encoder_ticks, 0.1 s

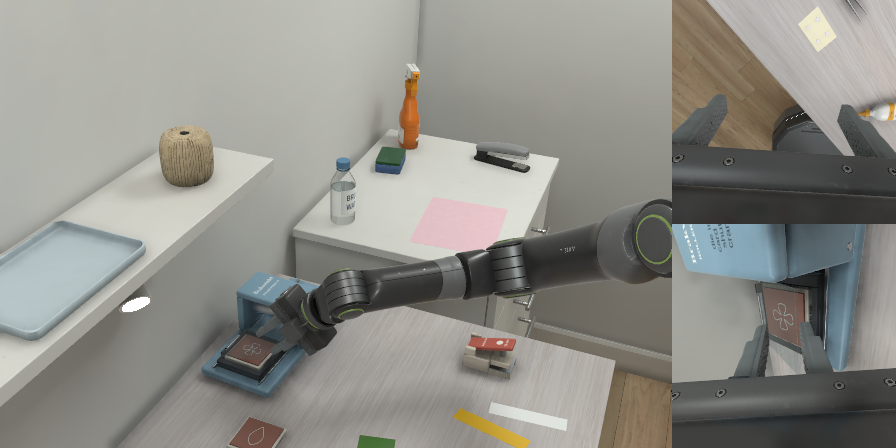R joints 6 53 81 18 -59 142, 522 -667 80, 48 -53 -70, -47 52 -71, 30. L joints 49 11 68 14 -115 8, 641 234 136, 0 0 -100, 0 -100 0, 110. Torso joints 696. Camera 811 398 955, -31 -81 -50, -93 36 0
2118,2647,2973,2252,1381,3666,30,2602,2178,2822,2204,734,2142,110,696

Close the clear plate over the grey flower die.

2097,2626,2982,2212,1403,3690,29,2602,2178,2822,2204,734,2142,110,696
